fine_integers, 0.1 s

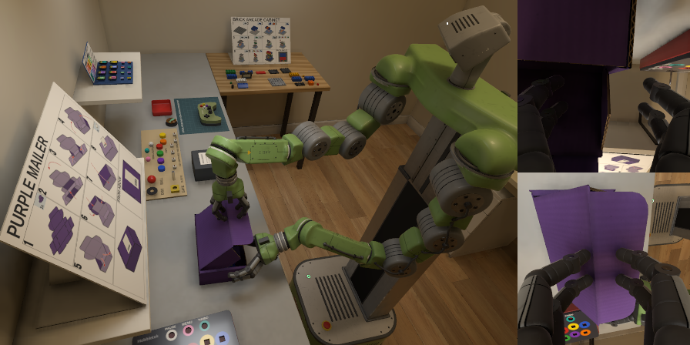R 606 -25 972, -13 0 -99, -99 2 13, 30, tips 18 -23 147, 18 23 147, -18 23 146, -18 -23 146. L 623 94 888, 93 1 -36, -3 100 -4, 95, tips 18 55 147, 18 -56 147, -18 -56 146, -18 55 147. Base. Camera 752 622 1767, -23 -70 -68, -97 22 11
60626,-2484,97205,21288,-21825,-1353,2965,1812,-2296,14664,1842,2269,14730,-1842,2295,14622,-1842,-2279,14620,62286,9410,88786,-477,19376,-172,9474,1798,5509,14666,1842,-5565,14708,-1842,-5568,14641,-1842,5503,14702,0,0,0

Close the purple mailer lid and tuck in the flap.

60648,-2507,97159,21298,-21827,-1349,2922,1814,-2295,14669,1842,2270,14628,-1842,2304,14621,-1842,-2368,14647,60164,9423,88897,-474,19378,-168,9551,1803,5528,14663,1842,-5593,14702,-1842,-5549,14714,-1842,5542,14698,-8,19,1
